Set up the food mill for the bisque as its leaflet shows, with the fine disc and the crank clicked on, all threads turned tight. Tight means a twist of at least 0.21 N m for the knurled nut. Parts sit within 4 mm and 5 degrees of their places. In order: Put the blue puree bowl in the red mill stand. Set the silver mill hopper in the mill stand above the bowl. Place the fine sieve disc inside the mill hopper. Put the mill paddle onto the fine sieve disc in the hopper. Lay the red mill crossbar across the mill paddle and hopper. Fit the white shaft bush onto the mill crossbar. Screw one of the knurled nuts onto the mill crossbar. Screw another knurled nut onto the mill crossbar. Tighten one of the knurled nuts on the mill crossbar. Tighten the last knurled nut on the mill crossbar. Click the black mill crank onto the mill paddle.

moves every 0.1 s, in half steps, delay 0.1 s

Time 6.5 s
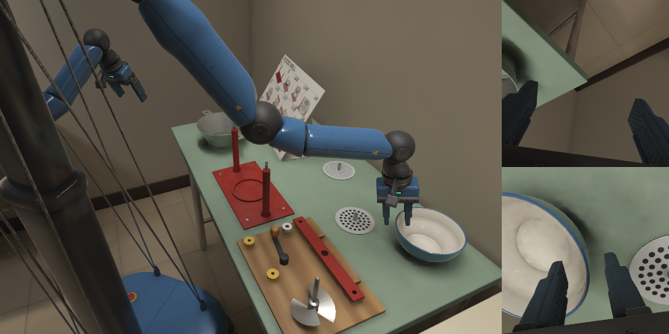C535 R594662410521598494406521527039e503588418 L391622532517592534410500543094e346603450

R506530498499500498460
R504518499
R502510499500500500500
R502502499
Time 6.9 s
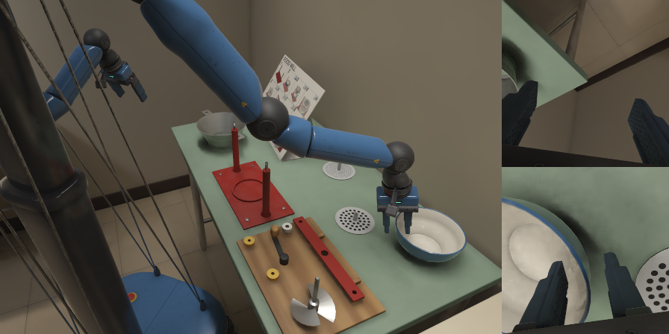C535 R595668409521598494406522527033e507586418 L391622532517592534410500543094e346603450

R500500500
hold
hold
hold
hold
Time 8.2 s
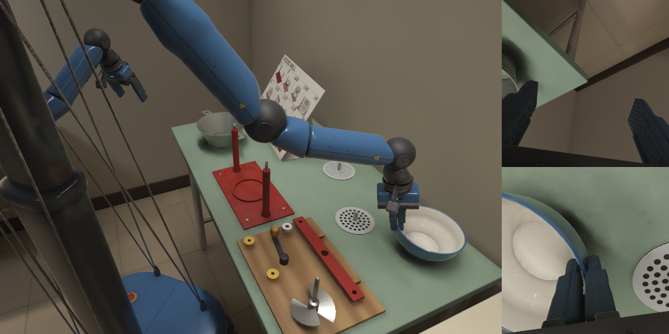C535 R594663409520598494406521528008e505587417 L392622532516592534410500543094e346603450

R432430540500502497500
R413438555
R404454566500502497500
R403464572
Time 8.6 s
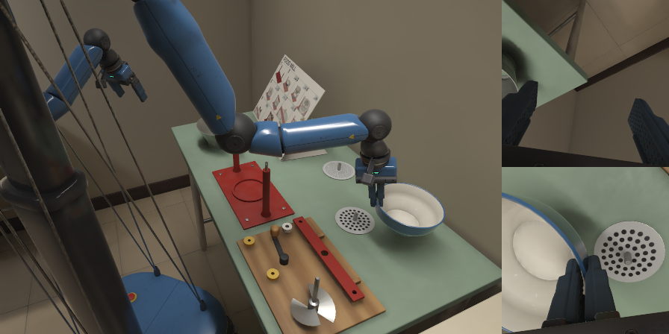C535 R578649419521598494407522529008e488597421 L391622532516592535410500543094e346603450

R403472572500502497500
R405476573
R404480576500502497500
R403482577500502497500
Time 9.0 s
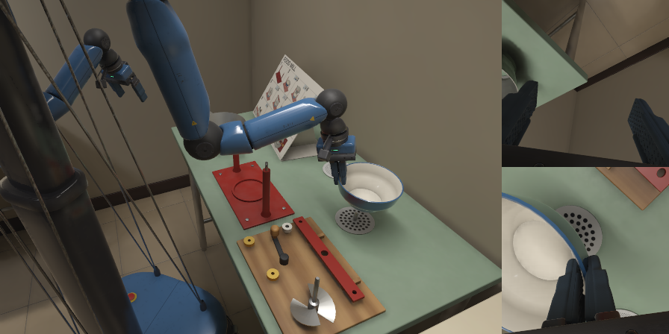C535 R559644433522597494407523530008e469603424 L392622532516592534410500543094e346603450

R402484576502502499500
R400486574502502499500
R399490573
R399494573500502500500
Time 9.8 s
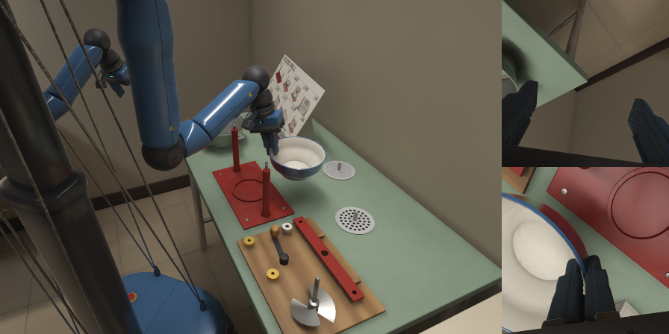C535 R511640467522597492409523535008e446604415 L391622532516592534410500543094e346603450

R386526539501502502500
R389538526501502502500
R404554511498502501500
R425566498498502501500
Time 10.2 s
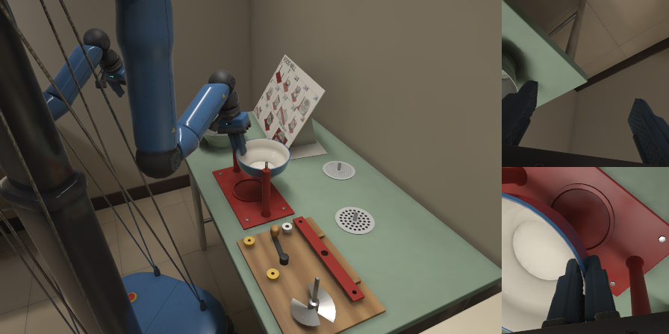C535 R487647474520598492409522536008e446603406 L391622532517592534410500543094e346603450

R456560495500502500500
R482542497
R494522500
hold
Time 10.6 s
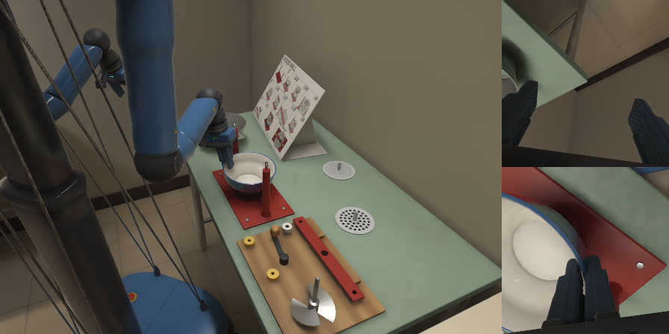C535 R478659473519598492410521537008e447602401 L391622532517592534410500543094e346603450

hold
hold
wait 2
R500500500499500496500
R500502500498500494500
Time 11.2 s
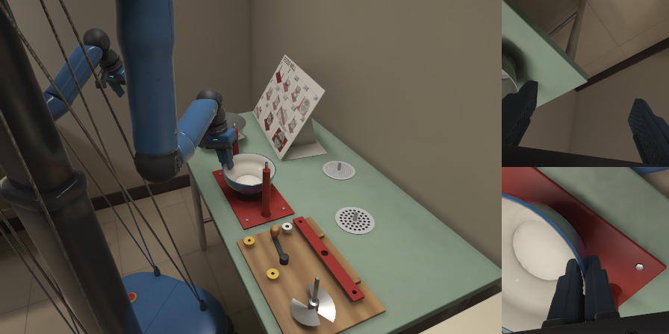C535 R478660473520598492410521537008e447602401 L391622532517592534410500543094e346603450

R500502500496500495500
R502502499
R502504499499500496500
R502504499498500494500
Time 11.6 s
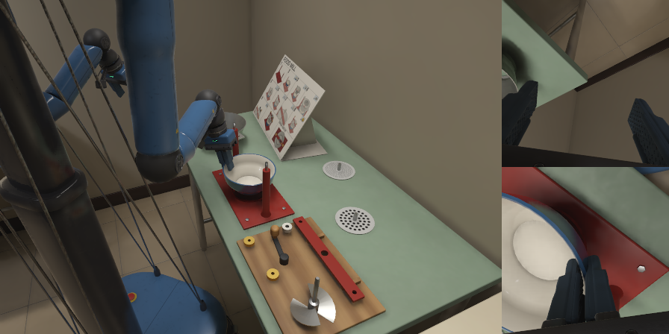C535 R479661473521597491410523537008e447602401 L391622532517592534410500543094e346603450

R501502502496500495500
R501502502497500497500
R500502500499500496500
R500502500498500494500
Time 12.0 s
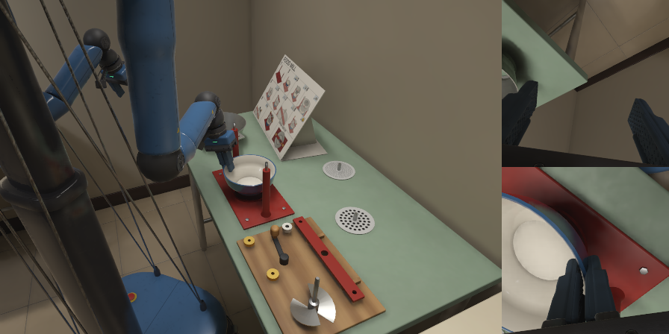C535 R479662474523597489411526537008e448602402 L391622532517592534410500543094e346603450

R502504499
R502504499497500497500
R500504500497500497500
R500504500
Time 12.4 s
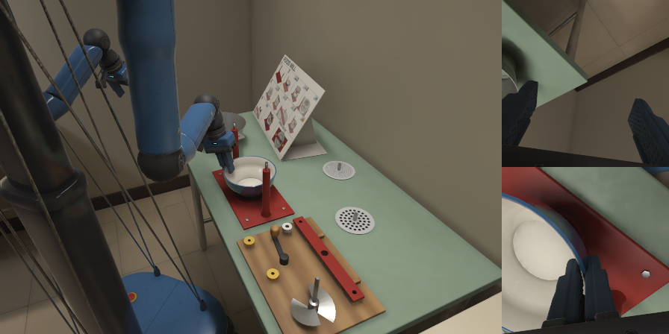C535 R479663474525596488411528536008e448602402 L391622532517592534410500543094e346603450

R500506500
R500508500
R500508500
R500506500
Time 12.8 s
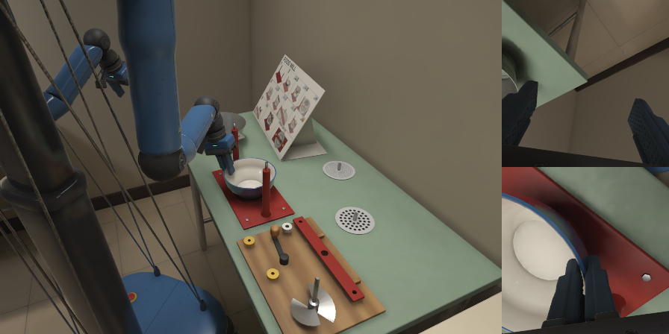C535 R479666474525596488411528536008e448602403 L391622532517592534410500543094e346603450

R500502500
hold
R500502500499500498500
hold
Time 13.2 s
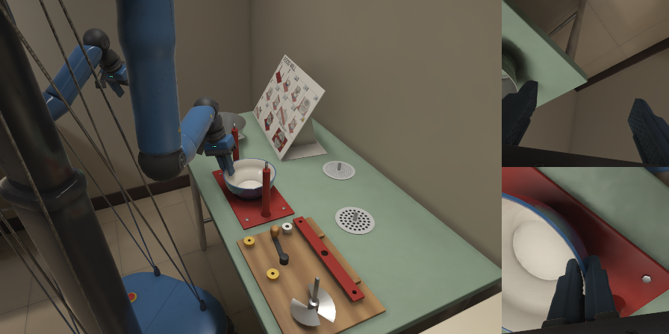C535 R479666474526596488411529536008e449602403 L391622532517592535410500543094e346603450

hold
R500498500499500498500
hold
hold
hold
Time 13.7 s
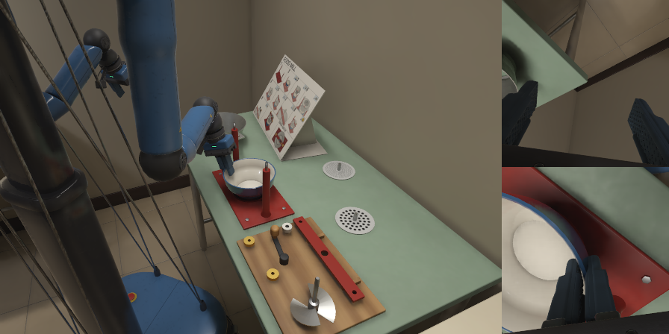C535 R479666474527595487412530536008e449602403 L391622532517592534410500543094e346603450

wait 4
R500498500499500498514
R500500500500500500500
hold
hold
hold
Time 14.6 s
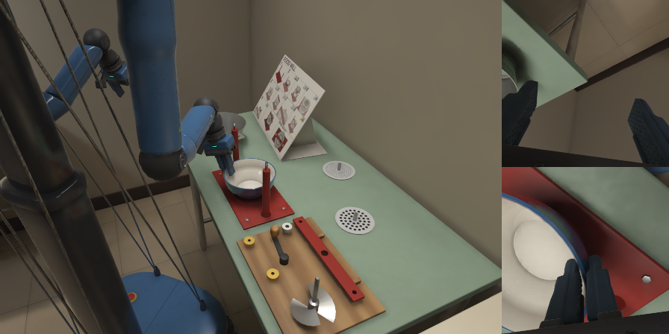C535 R479666474526596487411529536018e449602403 L391621532517592535410500543094e346603450

hold
hold
R497490500 L491502502
R493478501501500502500 L477506507502498499500
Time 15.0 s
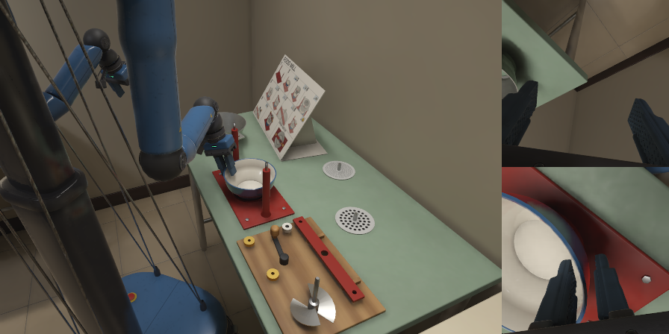C535 R479666474527595487412530536022e449602403 L391622532517592534410500543094e346603450

R490470503 L458516515507494496500
R488468508 L439530523516490494500
R474472519500498500500 L430540526520488493500
R458480533500494497518 L430546526520488493500
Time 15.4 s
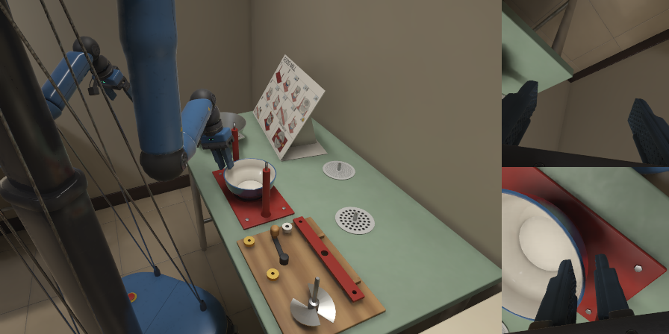C535 R476659475526596488411529536022e449602403 L381627537518589543408500538094e345602443

R443484554499486496500 L443542522516488494500
R433486575498478494500 L462532514512490495500
R433486591498472491500 L479518510507496499500
R441488600498470491500 L491506505
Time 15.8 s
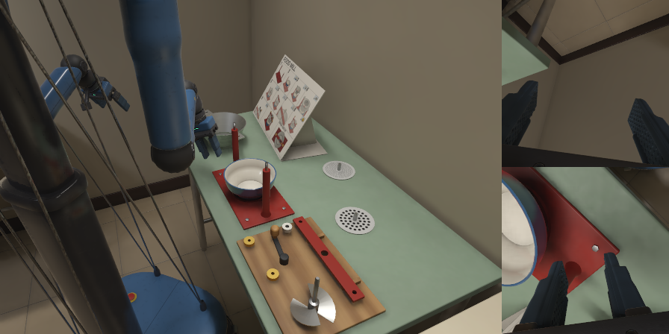C535 R463656489532594491409533524040e453604413 L370635540518583553405500531094e347599432

R450490608499470490500
R456490611501470492500
R457490613501468492500
R458490612502468490500
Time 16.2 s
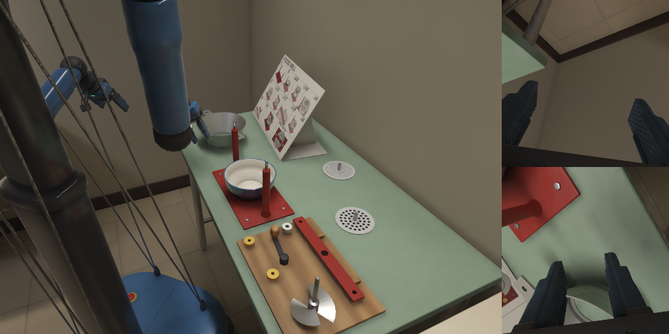C535 R452654513540591498409540502040e449603434 L369635541517583554405500531094e348599431

R459492606504470492500
R458494596504474492500
R467498575503478495500
R477502551503484497500
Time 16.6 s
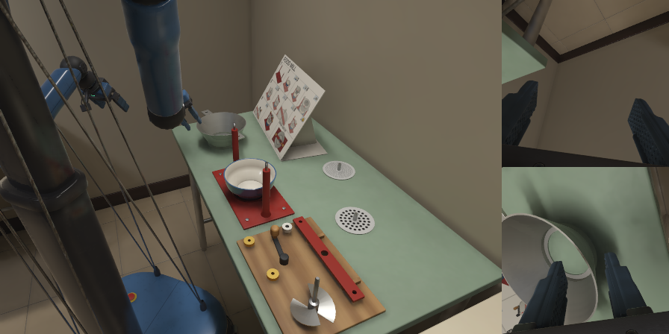C535 R443652536546588509413547483040e441597453 L369635541517583554405500531094e348599431

R491502526502492499500
R498500510
R500500500
hold
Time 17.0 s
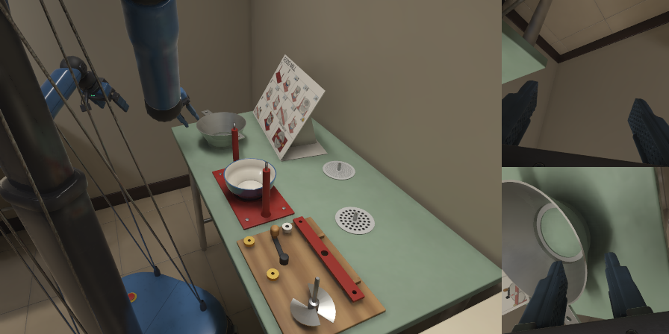C535 R441653541547588512415548479040e439595459 L369635541517583554405500531094e348599431

hold
R504508502 L500500500
R511520504
R520532504
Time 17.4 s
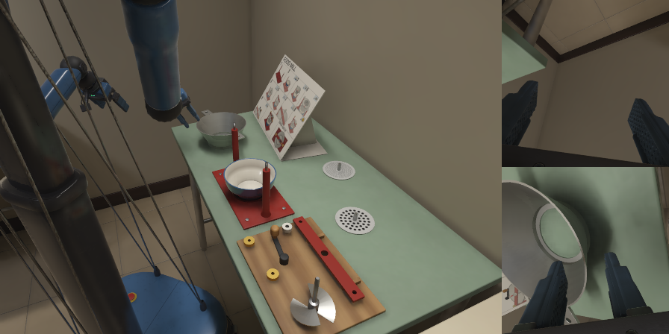C535 R441654542546588512415548479040e439595459 L369635541517583554405500531094e348599431

R526542506
R525542505502498499500
R520536504502498499460
R513524502
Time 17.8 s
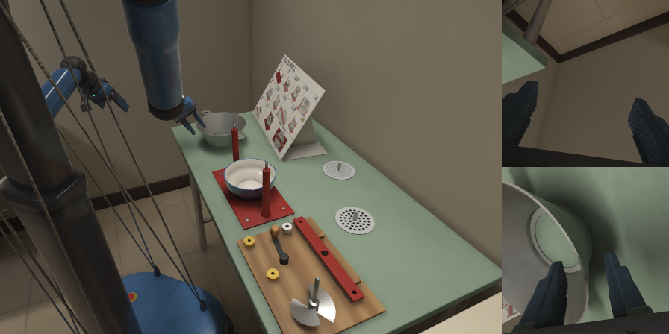C535 R446663543547587513415549478040e440594460 L369635541517583554405500531094e348599431

R507512502500500500500
R503506500
hold
R500500500
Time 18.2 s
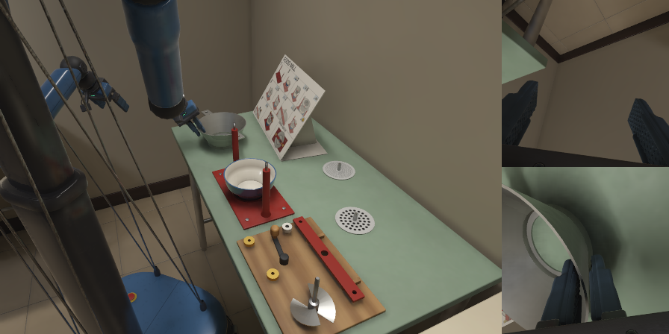C535 R448666543547587513415549478008e441594461 L369635541517583554405500531094e348599431

hold
hold
hold
R500482500
R503462495
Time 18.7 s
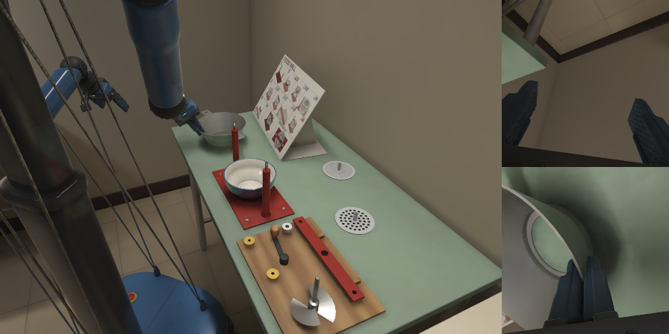C535 R448665543546588513415548478007e441594461 L369635541517583554405500531094e348599431

R520438480500502497500
R540422461
R561420443502504499500
R578426434500506497500
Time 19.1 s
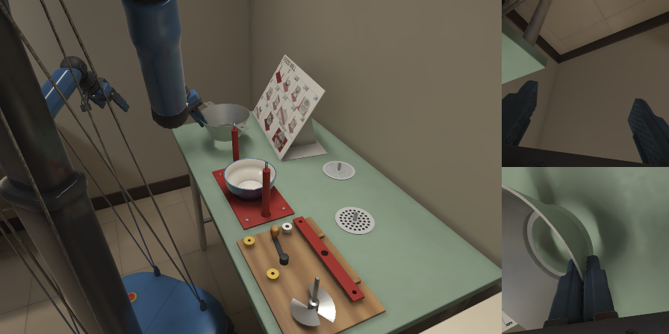C535 R454651537546588512415548479007e444598454 L369635541518583553405500531094e348599431

R588430431500508497500
R589434432500508497500
R591436431499508496500
R588438428499508496500
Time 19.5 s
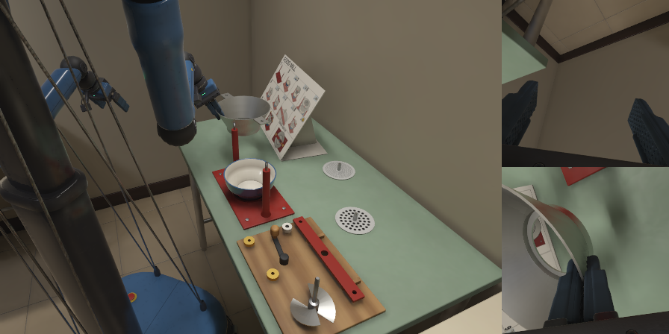C535 R473637522546588510413547484007e450602439 L369635541518583554405500531094e348599431

R579442417500508497500
R570446406500508497500
R546460393499508496500
R515476382499508496500
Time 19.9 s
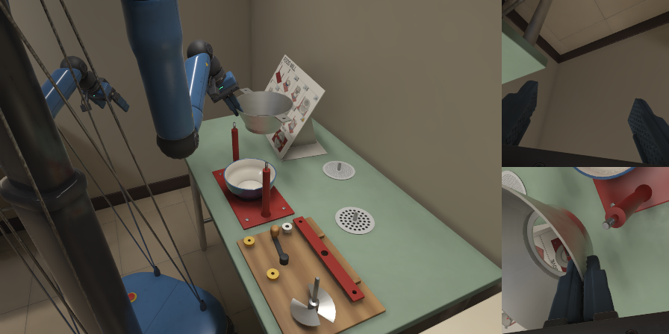C535 R488626505547588508413547488007e453604427 L369635541518583553405500531094e348599431

R483496381500508497500
R458514386500508497500
R444526398499506498500
R442532413499506498500
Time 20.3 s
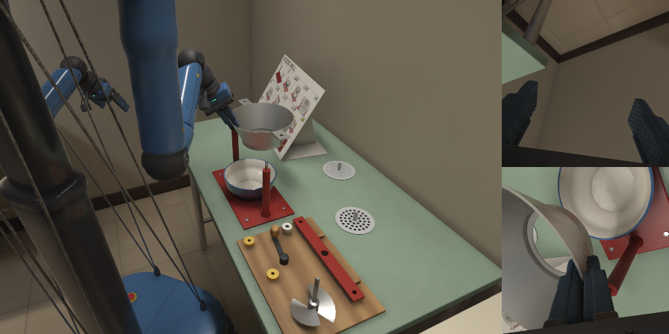C535 R484625477548588505413548494007e450602402 L369635541517583554405500531094e348599431

R457532440
R473526465499502498500
R487516485
R496504498500502497500
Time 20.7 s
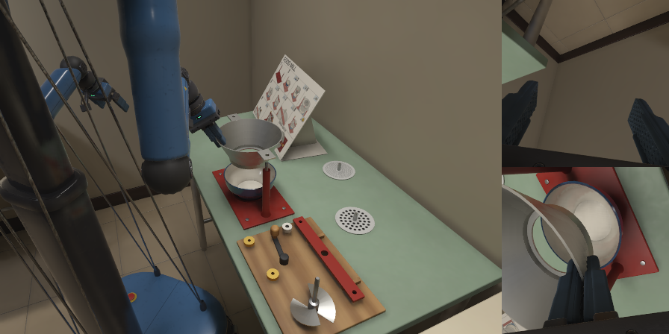C535 R475631465548588503412548496007e456597386 L369635541517583554405500531094e348599431

hold
hold
hold
R500502500
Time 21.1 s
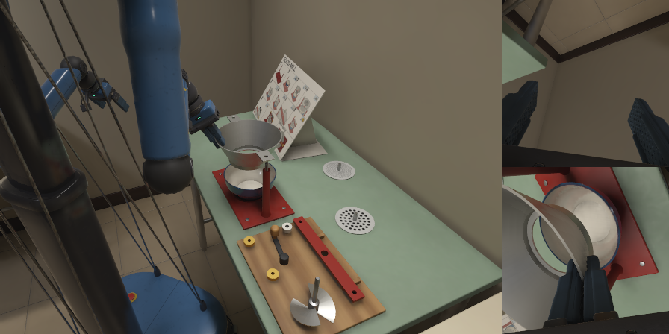C535 R475632465548588502412548496007e456597386 L369635541517583554405500531094e348599431

R501508502
R501508502502500496500
R502508499
R502508499
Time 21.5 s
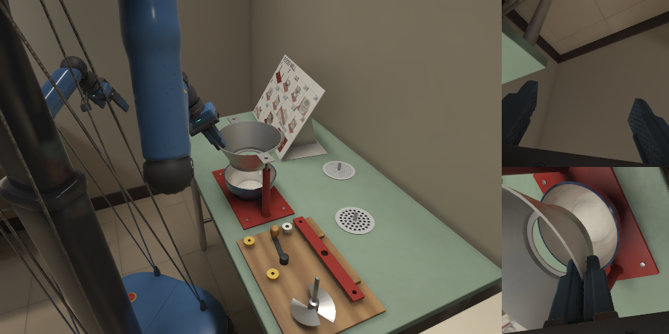C535 R475634465549587503413549497007e456597385 L369635541517583554405500531094e348599431

R500508500
R500506500
R500506500
R500508500
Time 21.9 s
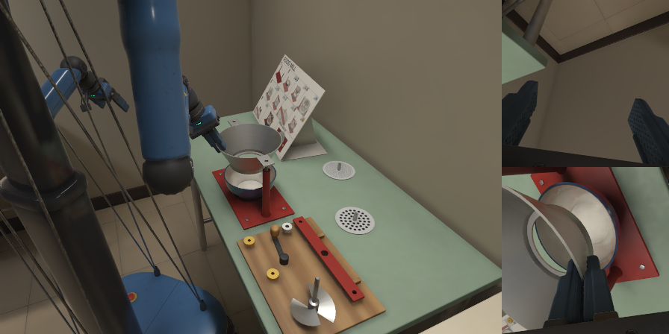C535 R475636465549587503413549497007e457597385 L369635541517583554405500531094e348599431

R500508500
R500506500
R500506500
R500508500
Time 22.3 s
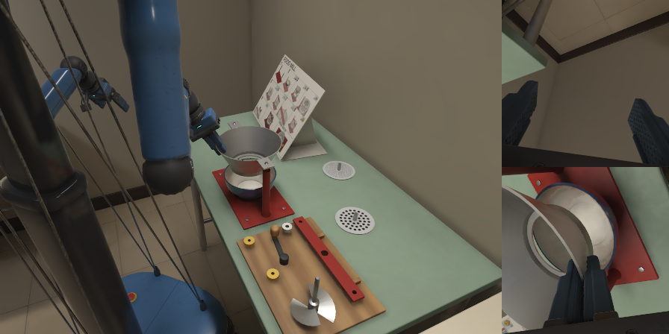C535 R475638465549587503413549497007e457597385 L369635541517583554405500531094e348599431

R500508500
R500508500
R500508500
R500508500
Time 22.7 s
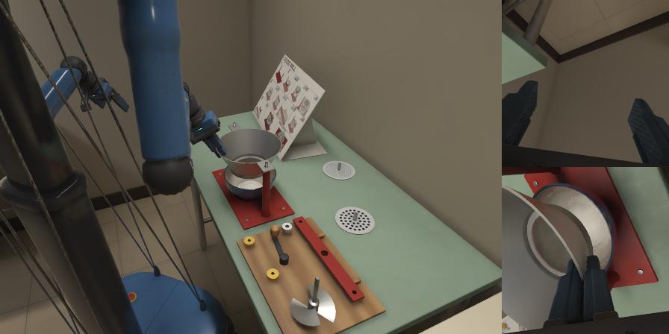C535 R475641465549587503413549497007e457596384 L369635541517583554405500531094e348599431

R500506500
hold
hold
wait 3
R503498500
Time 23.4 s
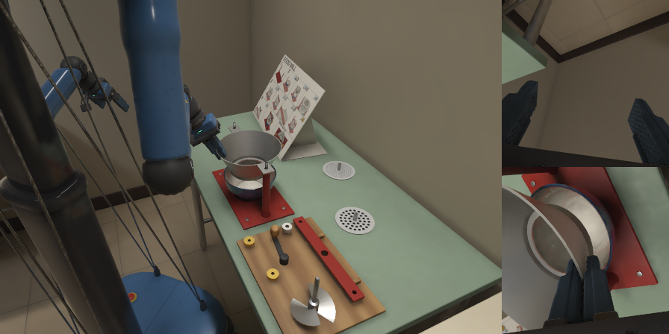C535 R475642465549587503413549497007e457596384 L369635541517583554405500531094e348599431

hold
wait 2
R500500500500500500514
hold
hold
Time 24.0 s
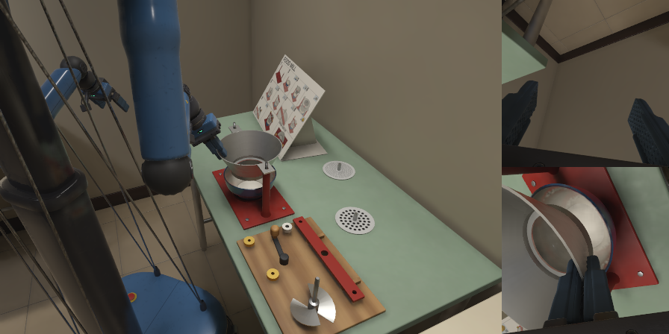C535 R476642465549587503413549497007e456596384 L369635541517583554405500531094e348599431

hold
hold
hold
R494490500
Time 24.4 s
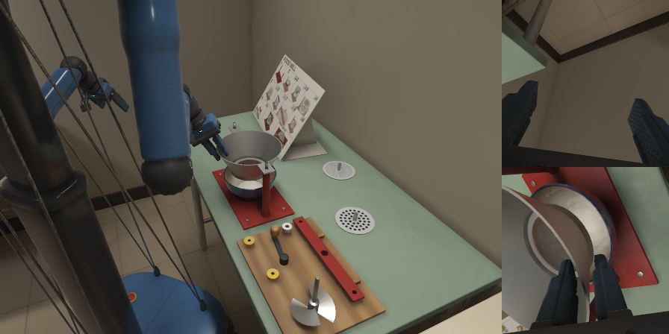C535 R476642465549587503413549497021e456596384 L369635541517583554405500531094e348599431

R486474499
R482460500
R482452500
R502448506501502502500
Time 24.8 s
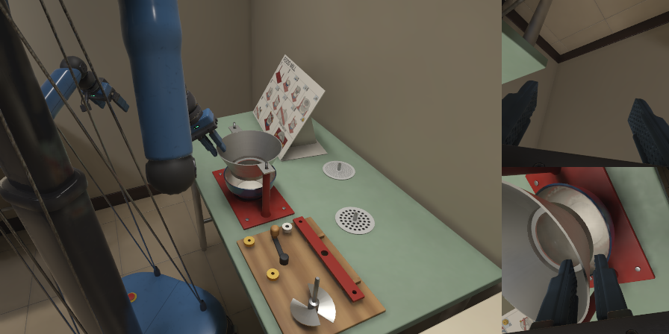C535 R473637465549587503413549497021e458597385 L369635541517583554405500531094e348599431

R539448514501506504500
R568458521502512506523
R585472522505518506500
R595480522508522509500
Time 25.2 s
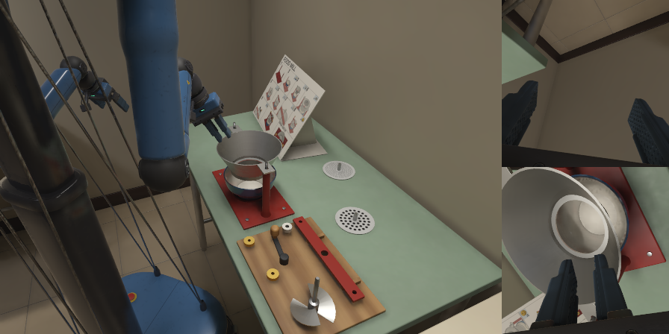C535 R480626468546589502411546502021e451599391 L369635541517583554405500531094e348599431

R606488523509526511500
R617496524512528511500
R623506524512530511500
R624514523513532510500
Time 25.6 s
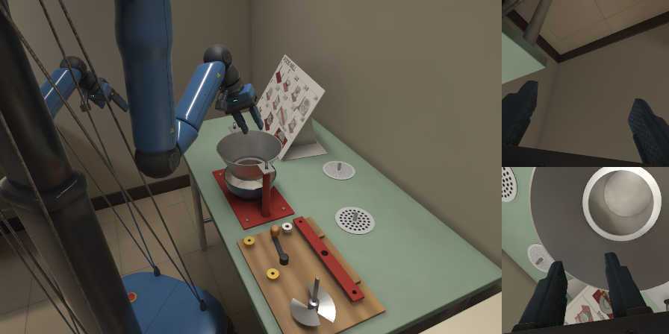C535 R503623473539592501410538522044e446603409 L369635541518583554405500531094e348599431

R624522523516532510500
R623528524516532510500
R621536525516532507500
R618542528516532507500
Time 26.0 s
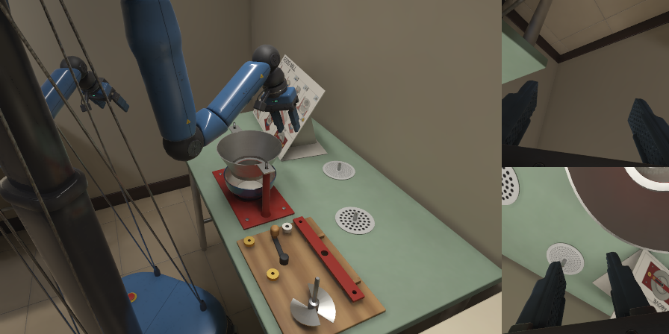C535 R531628478531595503416526547044e458604427 L369635541518583554405500531094e348599431

R614550532518532506500
R611556535520532504500
R605564540518532503500
R597572543520530502500
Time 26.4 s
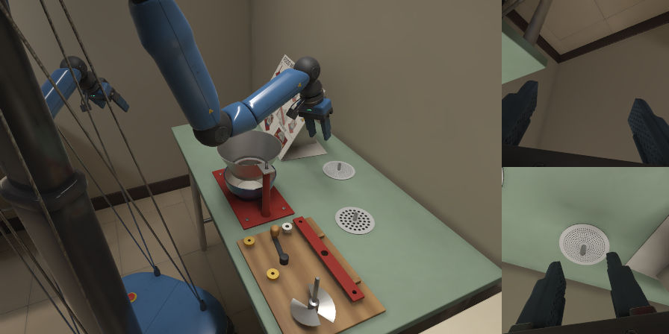C535 R556639485527596508429514569044e475600436 L369635541518583554405500531094e348599431

R580580542518530500500
R562584536517528499500
R535570526514522498500
R513552512510514499500
